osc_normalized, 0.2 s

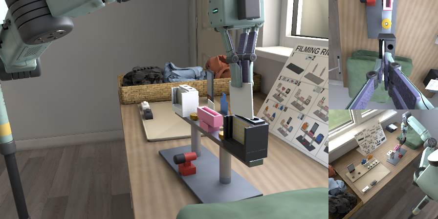R 703 -409 260, 2 -12 -99, 99 16 0, 2. Base. Camera 464 -927 376, 17 94 -29, 98 -19 -5

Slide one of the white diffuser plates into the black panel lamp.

[-0.010, 0.007, -0.013, 0.000, 0.000, 0.000, 1.00, 0.000, 0.000, 0.000]
